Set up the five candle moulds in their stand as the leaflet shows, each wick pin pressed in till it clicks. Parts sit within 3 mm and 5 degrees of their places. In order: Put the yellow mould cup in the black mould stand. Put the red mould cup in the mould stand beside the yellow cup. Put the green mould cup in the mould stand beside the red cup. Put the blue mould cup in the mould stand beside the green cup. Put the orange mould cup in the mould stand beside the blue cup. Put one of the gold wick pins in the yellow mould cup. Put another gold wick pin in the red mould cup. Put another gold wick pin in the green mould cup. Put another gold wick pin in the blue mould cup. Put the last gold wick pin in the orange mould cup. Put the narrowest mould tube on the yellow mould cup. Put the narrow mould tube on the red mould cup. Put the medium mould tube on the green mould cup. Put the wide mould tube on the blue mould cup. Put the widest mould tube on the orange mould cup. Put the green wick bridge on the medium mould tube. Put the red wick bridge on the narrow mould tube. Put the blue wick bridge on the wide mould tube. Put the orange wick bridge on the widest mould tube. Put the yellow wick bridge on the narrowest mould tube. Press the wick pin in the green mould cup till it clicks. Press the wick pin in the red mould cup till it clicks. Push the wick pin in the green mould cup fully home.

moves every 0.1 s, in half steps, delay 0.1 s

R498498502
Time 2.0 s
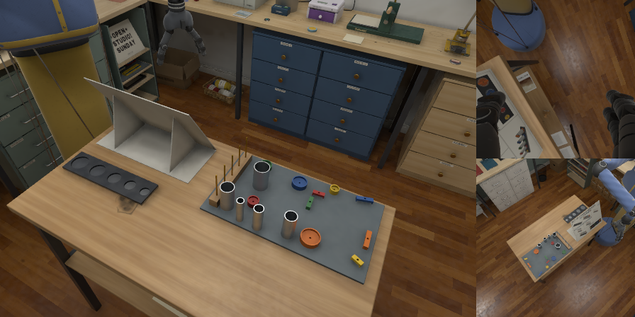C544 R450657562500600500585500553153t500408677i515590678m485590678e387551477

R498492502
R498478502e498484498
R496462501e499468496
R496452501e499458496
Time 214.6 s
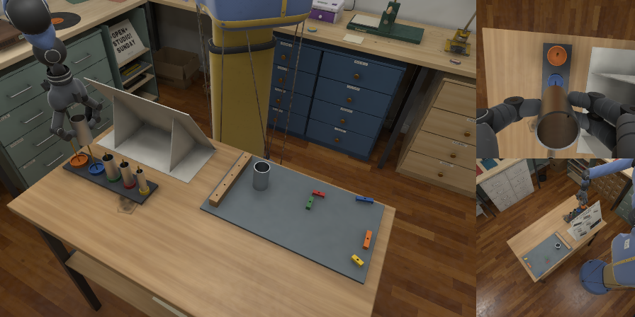C544 R385667453500600500545500589035t500470658i515525660m485528660e334552543

R504506501502500498500
R504514501504500499500
R504522503504500499500
R504530503504500499500
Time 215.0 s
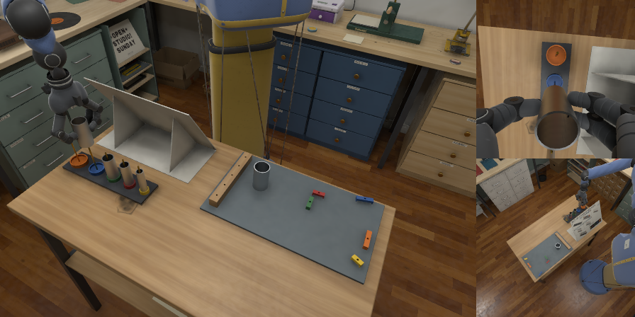C544 R386669453501600502545498589035t500470658i515525660m485528660e334552541

R502544502
R502558502
R501566504
R501568504
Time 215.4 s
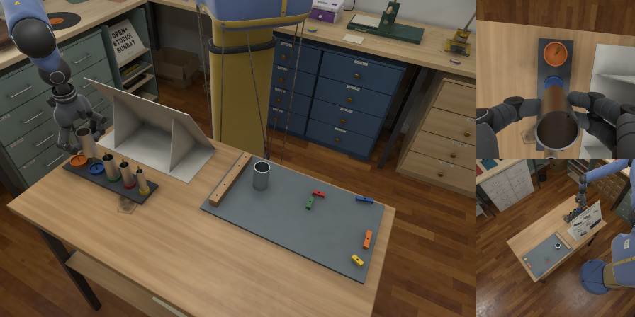C544 R386681453501600504545495589035t500470658i515525660m485528660e336551535

R502554502
R502540502
R501518504
R501502504
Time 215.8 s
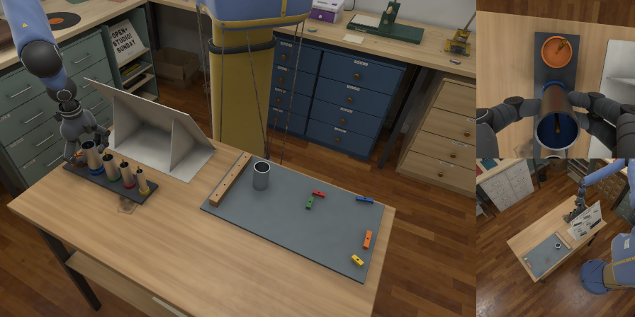C544 R386693453501600505545495589035t500470658i515525660m485528660e337551529

hold
hold
R502500500501500504500
R502504500505500511500
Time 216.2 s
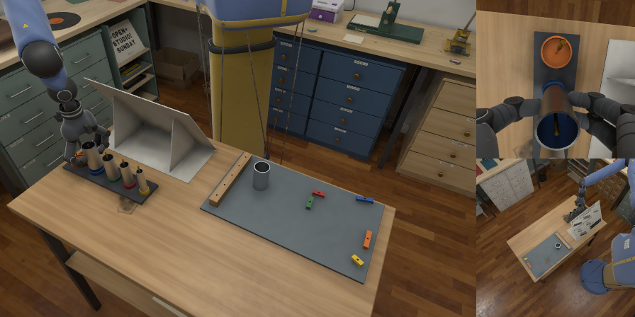C544 R386694453501600504545496589035t500470658i515525660m485528660e337551530

R504506501504500513500
R504506501505500511500
R502504502
R501502504
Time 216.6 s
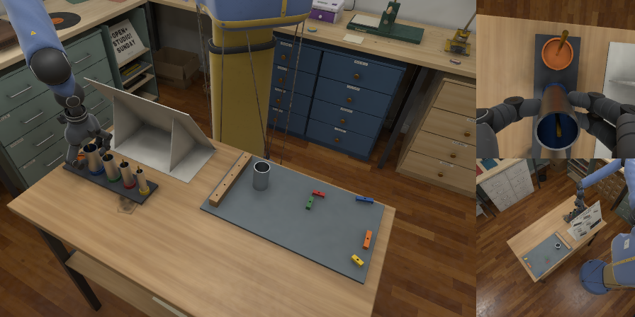C544 R386696452493600507545496589035t500470658i515525660m485528660e340551522

R503500505
R506498501498500498500
R506498499499500496500t500513496i500486492m500485493
R504500501497500494500
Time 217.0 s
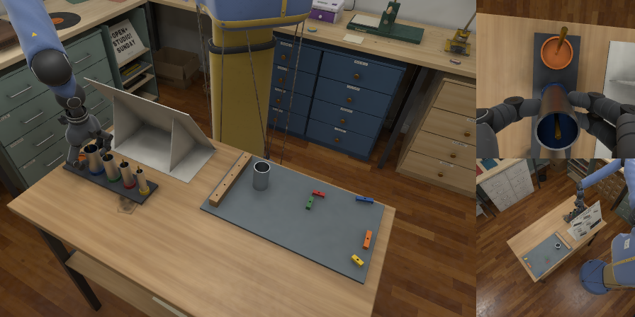C544 R387696452494600507545496589035t500470658i515525660m485528660e340551521

R502500502497500494500
R497500504497500494500
R495502503495500493500
R497504506497500494500
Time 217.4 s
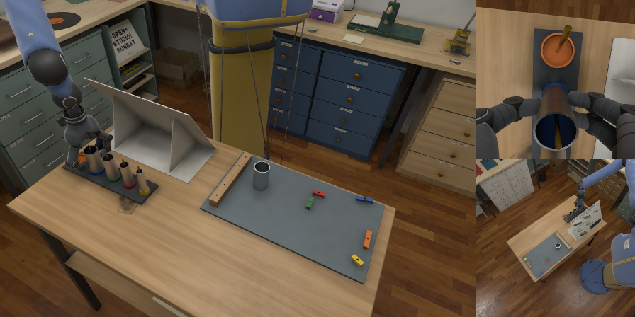C544 R386698452499600505545496589035t500469659i515525660m485528660e339551524

R499502504
R501498504498500500500
R502498502
hold
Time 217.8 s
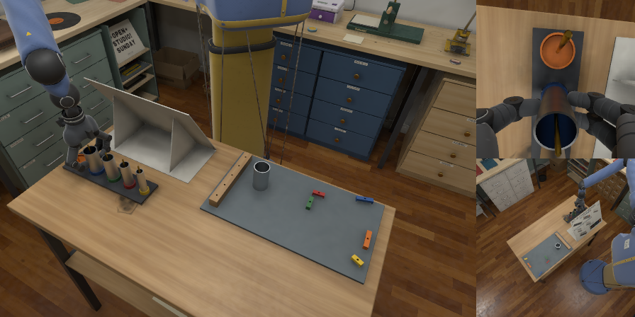C544 R386698453501600504545496589035t500469659i515525660m485528660e338551527

Rt500511497i500489495m500489496
Rt500504499i500496498m500496498
Rt500499500i500501500m500501500
Rt500498500i500502500m500502500
Rt500497500i500504500m500503500
Rt500496500i500504500m500504500
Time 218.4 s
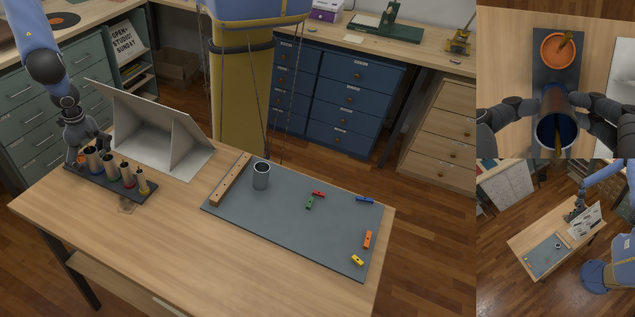C544 R386698453501600503545496589039t500467659i515527660m485530660e338551527

Rt500492507i500515510m500513511
Rt500490511i500510508m500508509
Ri500508507m500505507
Rt500494506i500504503m500502503
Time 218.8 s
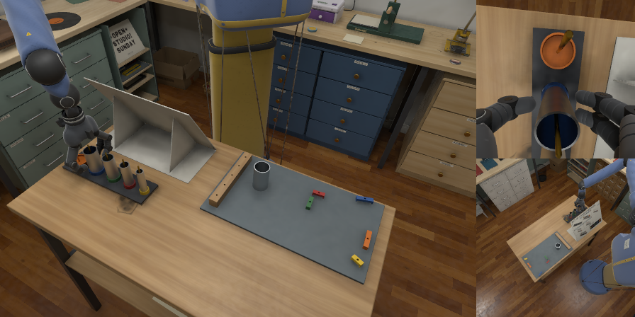C544 R386699453501600504545496589059t500458667i515539668m485540669e338551527

Rt500499502i500503503
Rt500501500
Rt500501500
Rt500502498
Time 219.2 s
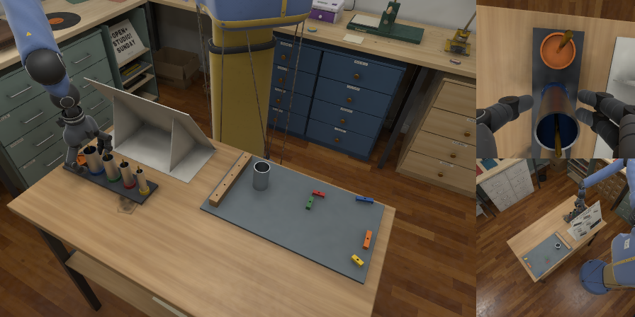C544 R386699453501600504545496589064t500456671i515542671m485542671e338551527

Rt500502499
Rt500500499
R502492502
R501478504
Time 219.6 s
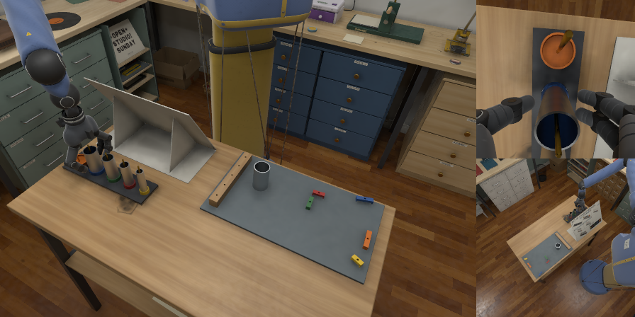C544 R386698453501600504545496589063t500457670i515542671m485542671e338551527

R501462504
R501454504
R502448502e497504522
R506436499e495506520
